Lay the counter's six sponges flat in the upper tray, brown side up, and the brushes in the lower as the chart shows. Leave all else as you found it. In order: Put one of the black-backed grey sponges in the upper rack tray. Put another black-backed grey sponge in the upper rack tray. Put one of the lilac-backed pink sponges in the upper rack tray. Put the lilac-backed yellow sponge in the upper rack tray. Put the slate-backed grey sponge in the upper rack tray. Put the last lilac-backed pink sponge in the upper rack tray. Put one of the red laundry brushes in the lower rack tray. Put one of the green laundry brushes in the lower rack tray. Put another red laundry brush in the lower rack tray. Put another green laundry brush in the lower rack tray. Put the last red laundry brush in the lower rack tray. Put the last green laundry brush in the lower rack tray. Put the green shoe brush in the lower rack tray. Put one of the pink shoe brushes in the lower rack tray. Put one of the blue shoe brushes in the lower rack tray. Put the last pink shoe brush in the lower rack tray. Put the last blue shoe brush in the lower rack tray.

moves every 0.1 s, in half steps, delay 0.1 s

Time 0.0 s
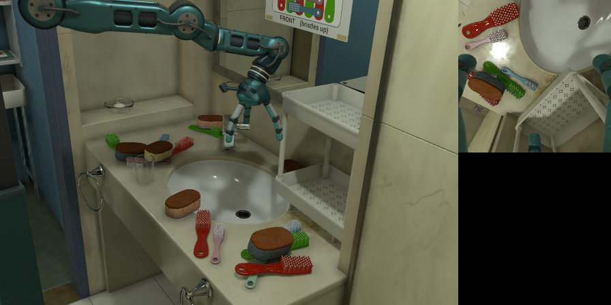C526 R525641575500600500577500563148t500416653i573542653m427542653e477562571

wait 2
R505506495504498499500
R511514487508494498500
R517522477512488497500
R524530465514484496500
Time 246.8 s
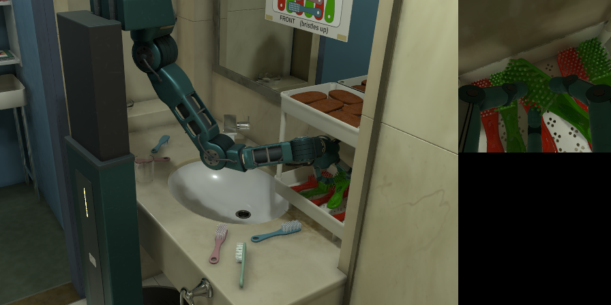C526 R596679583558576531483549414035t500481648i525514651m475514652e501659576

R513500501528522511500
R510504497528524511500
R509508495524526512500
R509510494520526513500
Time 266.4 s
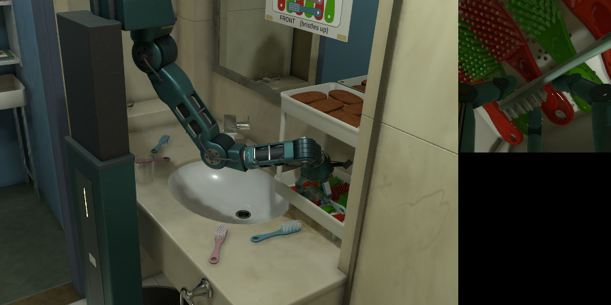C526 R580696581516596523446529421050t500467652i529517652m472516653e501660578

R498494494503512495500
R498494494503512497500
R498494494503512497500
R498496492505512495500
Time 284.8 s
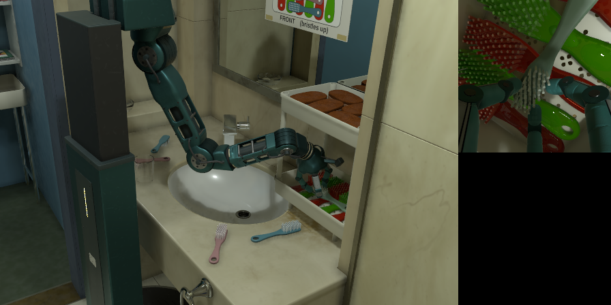C526 R580696589529595514420532450034t500473652i521512651m479512651e489668588

Rt500499500i501501500m499501500
Rt500499500i501501500m498501500
Rt500499499i502501499m497502500
Rt500498499i503502500
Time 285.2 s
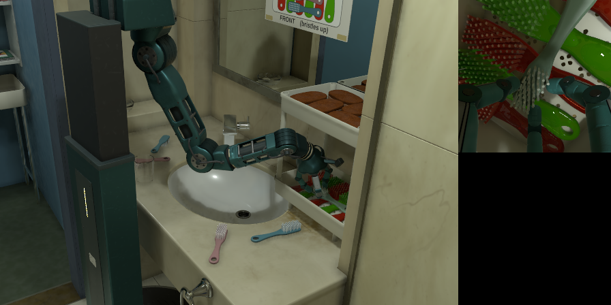C526 R580696589528595514420532450038t500470653i522513652m477513651e489668588

Rt500497499i504502500m497502500
R500498500t500497500
hold
Ri502501500m499501500
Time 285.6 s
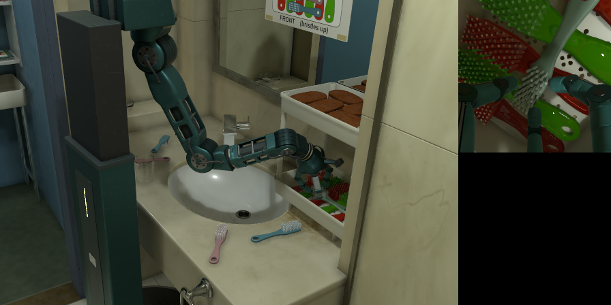C526 R580697589528595514420532450045t500467652i526515651m474515651e489668588

R500492500i502501501m498501501
R498480501499500498500i502501501m498501501
R494472502m498501501
R492470502498502499500i501501500
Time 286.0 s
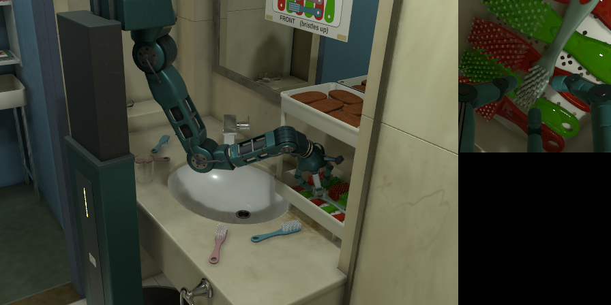C526 R580694589529595514420532450048t500467652i528516652m473516652e489668588

R494476502
hold
hold
hold
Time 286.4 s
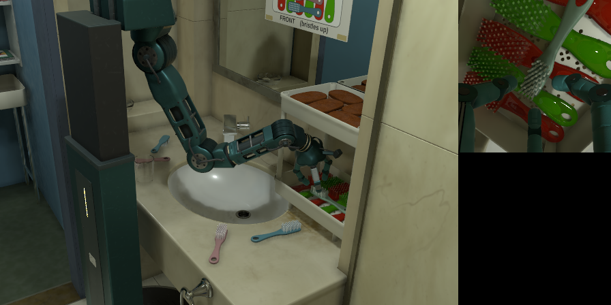C526 R579690589530595513420532450049t500467652i528516652m472516652e489668588

R482490486504502499500t500497500i502501500m497502500
R461478471506504498500
R446470461504508501500i502501500
R441468456503508505500
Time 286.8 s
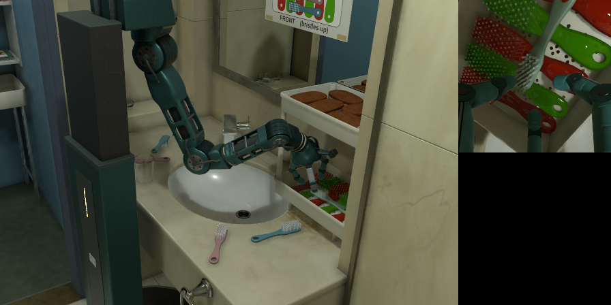C526 R574687585531594515419534453054t500464652i530517652m470518652e487669587

R439476456502510508500
R439488456498512509500
R431502452497514511500
R422510449496516516500
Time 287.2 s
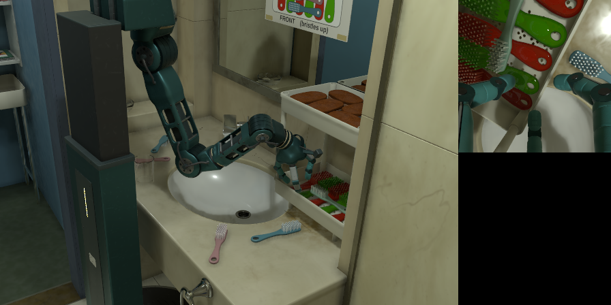C526 R560683575527595513414530460055t500464652i531518652m469518652e481671584

R415516444493520519500
R410518441491524519500
R405522441489528522500
R403522441490532523500
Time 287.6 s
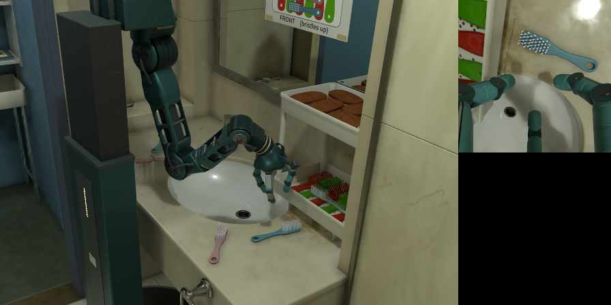C526 R541686563517598504405517473055t500464652i531518652m469518652e473674585

R401520442488534526500
R402518444486536526500
R409518448488534526500
R420514455490532523500
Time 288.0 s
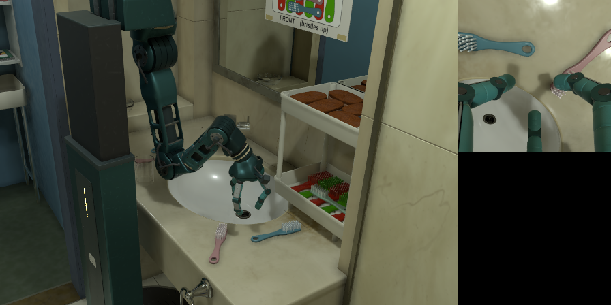C526 R519690551499600494400499498055t500464652i531518652m469518652e465675587

R441510466490524517500
R459506478493516512500
R478504487496510507500
hold
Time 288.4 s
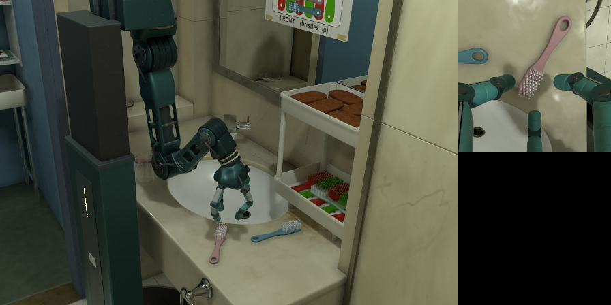C526 R507692544487599490402488514055t500464652i531518652m469518652e462676588

hold
hold
R493512514
R486526526
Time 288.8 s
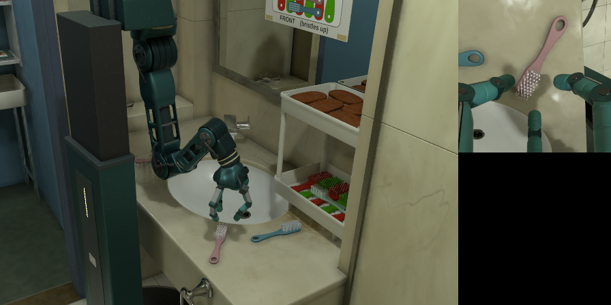C526 R506693544486598490402488515055t500464652i531518652m469518652e462676588

R483540529
R486550525
R491552513
R497546503
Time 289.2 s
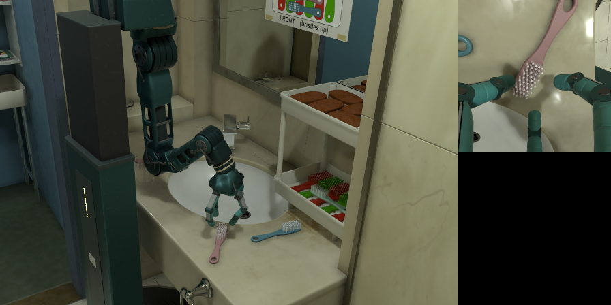C526 R503702550486598490402487515055t500464652i531518652m469518652e454677596

R500538500
R500530500
R500518500
hold
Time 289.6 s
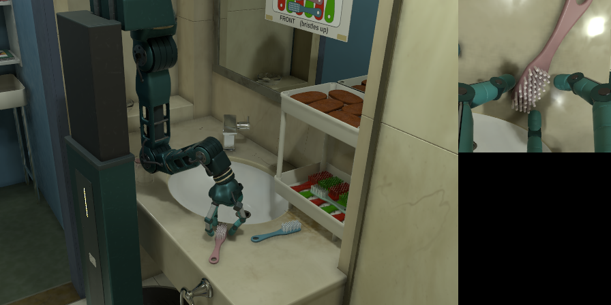C526 R503710550486598490402487515055t500464652i531518652m469518652e450677600

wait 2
Rt500505500i495497500m505497500
Rt500510500i491495500m509495500
Rt500511500i490494500m510494500
Rt500502500i497498499m503498499
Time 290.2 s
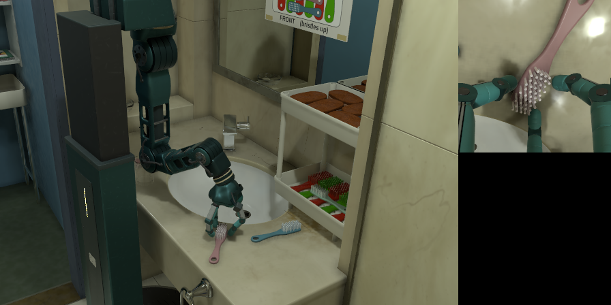C526 R503710550486598490402487515046t500469652i527515652m473516652e450677600

Rt500504498i493496497m506496497
Rt500509496i489493494m511494494
R501488502t500511496i488493495m512493495
R501468502t500511496
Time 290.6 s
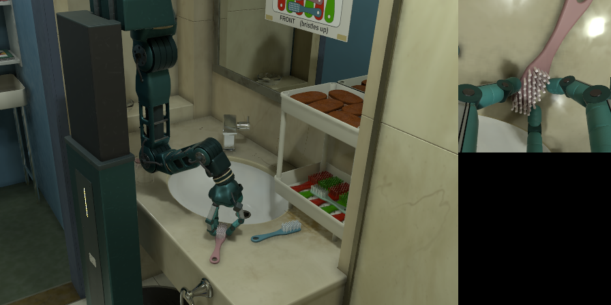C526 R503710550486598490402488515035t500472652i521512651m478513651e450677600

R509448502503496495500i492495497
R524436504505488488500i492495497
R542442509511476478500i492495497m510493496
R559464513514466467500t500512496i492494497m509493496
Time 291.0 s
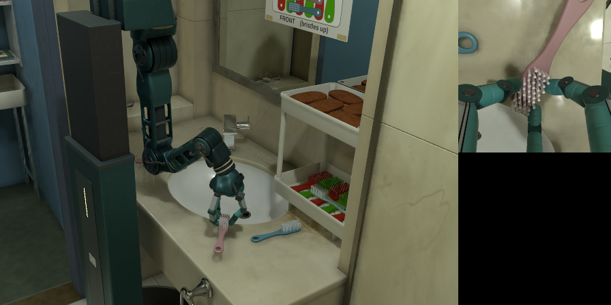C526 R506700550491599491401492511034t500472652i520512651m479512651e454677596

R573480518518462460500i492494497m509493496
R576488521520462457500i493494497m509493496
R577488523520462457500t500511496i493494497m509492496
R577486525519464456500i493494497m509492496
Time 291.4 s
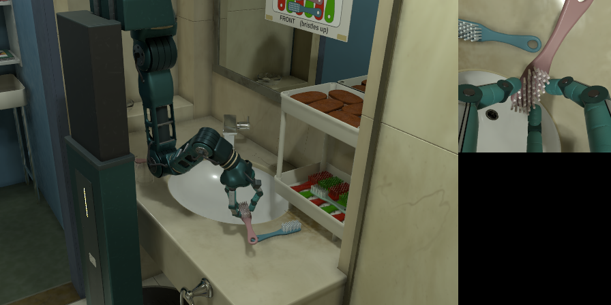C526 R521694554519598504403519485034t500472652i520512651m479512651e458677592

R580480528517466456500i493494497m509492496
R585474533513466457500i493493497m508492496
R588468541506470461500t500512496i493493497m508492496
R590464548498476469500i493493496m508491495
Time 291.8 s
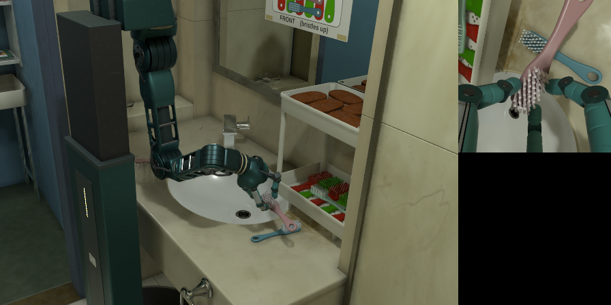C526 R539689561544586524421550465034t500472652i520512651m479512652e461676587

R584468552495482481500i493493496m508491495
R576476550495490489500i493493496m508491495
R563486541497496495500t500511496i494493497m508491496
R549496535498498499500i494493497m508491496
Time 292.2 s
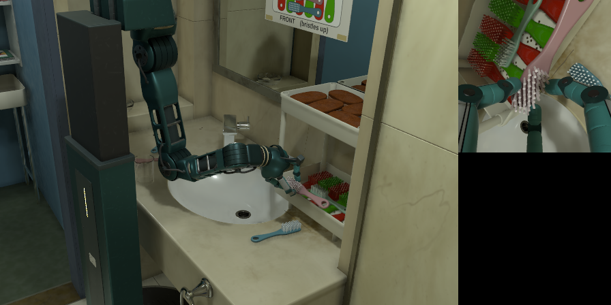C526 R558682571554579529436561453034t500472652i520512651m479512651e469674585

R531500523i494493497m507490496
R513500511t500512496i494493497m507490496
Ri494493497m507490496
Ri495493497m507490496
